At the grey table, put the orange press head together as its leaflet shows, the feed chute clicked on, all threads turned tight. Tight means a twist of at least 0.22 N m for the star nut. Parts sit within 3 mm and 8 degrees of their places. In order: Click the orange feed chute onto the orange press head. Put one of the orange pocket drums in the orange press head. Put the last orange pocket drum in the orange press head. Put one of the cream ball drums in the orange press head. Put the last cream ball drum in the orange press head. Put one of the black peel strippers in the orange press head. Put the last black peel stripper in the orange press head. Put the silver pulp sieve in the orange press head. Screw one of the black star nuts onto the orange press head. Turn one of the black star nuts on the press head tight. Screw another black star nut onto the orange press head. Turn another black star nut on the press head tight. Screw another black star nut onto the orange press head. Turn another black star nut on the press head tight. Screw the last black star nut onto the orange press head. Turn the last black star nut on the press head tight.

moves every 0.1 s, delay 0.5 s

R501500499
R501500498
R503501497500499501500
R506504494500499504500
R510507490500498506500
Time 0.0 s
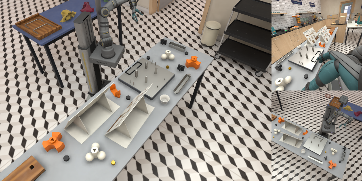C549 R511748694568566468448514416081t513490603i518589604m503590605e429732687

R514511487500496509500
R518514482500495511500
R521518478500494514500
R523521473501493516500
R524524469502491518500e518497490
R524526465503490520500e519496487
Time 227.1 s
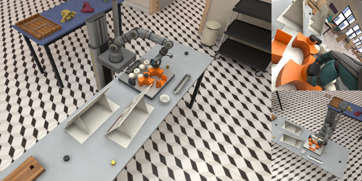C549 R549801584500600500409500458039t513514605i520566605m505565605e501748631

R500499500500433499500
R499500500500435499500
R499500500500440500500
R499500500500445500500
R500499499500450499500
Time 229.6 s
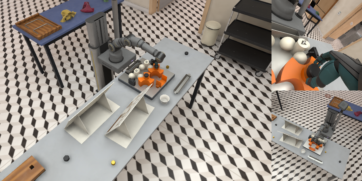C549 R549801584500600500490500600034t513515605i520562606m505562606e494755607

R499499500500565500500t502514498
R500499500500567500500
R499499500500567500500
R499499500500568500500t503514497
R499499501500568500500i499495499
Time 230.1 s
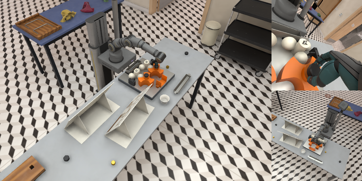C549 R549801584499600499525501597033t512516604i520561605m505562605e488747610

R499499501500565499500
R499499501500562500500
R499499500500557500500
R500499501500551500500
R500499501499546499500
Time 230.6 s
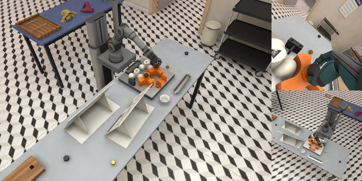C549 R549801584498600500592501539032t512517604i520561605m505561605e473732626

R500499501499544499500
R501499501499545500500t504512498i499493499m500493498
R501499500499547500500
R501499500499552500500
R501499499499559500500
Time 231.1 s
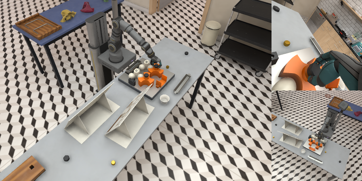C549 R549802584498600502589502454032t512518604i520562605m505563605e465728637

R501499499499564500500
R501499499498567500500
R500499500498568500500
R500499499499568500500
R500499499500567501500
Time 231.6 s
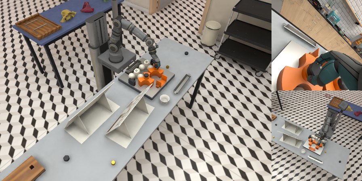C549 R549801584500600502528502404032t514518604i520563605m505562605e471729638

R500499499500567501500
R500499499500553501500
R500499499499531501500
hold
R499499499500503500500
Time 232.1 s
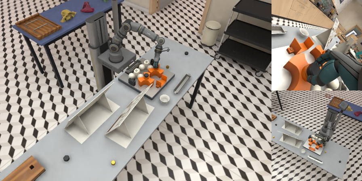C549 R549801584501600501434501425032t514517605i520562605m505562605e493740635

Rt501511498i499494499m500495499
Rt501508498i499495499m500496499
hold
Rt501509498
hold
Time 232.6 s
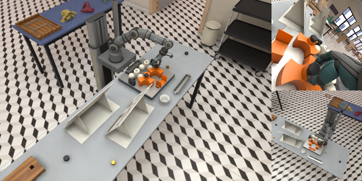C549 R549801584500600500407500463032t514517605i520562605m505562605e502750630

R499498499
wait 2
Rm500497499
Rt501504500i500498500m500498500
Rt500499500i500501500m500501500
R499499499500501500500
Rt500499500i500502500m500502500
Rt500498500i500502500m500502500
R499499500500497500500t500497500i500504500m500504500
R499499500500478500500t500496500
R499499500500456500500t500498500
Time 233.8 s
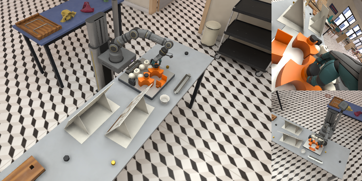C549 R549801584500600500407500464036t513515605i520563605m505563605e502749630

R499499500500440500500
R499499500500434499500i500501500m500501500
R500500500500433499500
R500499500499433499500
R500499500499433499500
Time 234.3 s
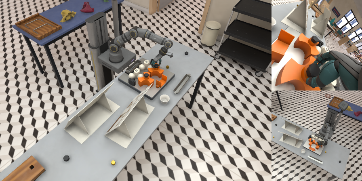C549 R549801584500600500417500445043t513511605i520567605m505567605e498745633

R499499500499434499500
R499500500500440500500
R499500500500446500500
R500499499500451499500
R500498498500454499500
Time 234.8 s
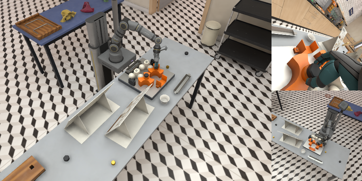C549 R549801584500600500502500400044t513511605i520567605m505568605e476730638

R500498497500457499500
R500499497500457499500
R501499498500453499500
R501499499500448499500
R502499499501442499500
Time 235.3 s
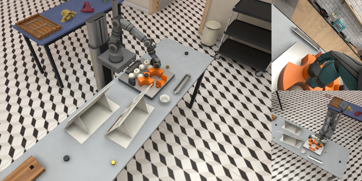C549 R548801584499600501580501439044t513511605i520568605m505568605e465727638

R501499499501437499500
R501499499501434499500
R500500499501433499500
R500500499501433500500
R499501499501433500500
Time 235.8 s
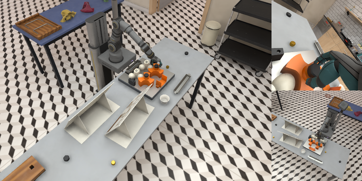C549 R549801584499600500600501502044t513511605i520568605m505568605e469729631

R499501499501433501500
R499501500501434501500t500501500i500499500m500499500
R499500500500450501500t500507500i500493500m500493500
R499500500500472501500t500512500i500488500m500488500
R499500500500490500500t500504500i500499500m500499500
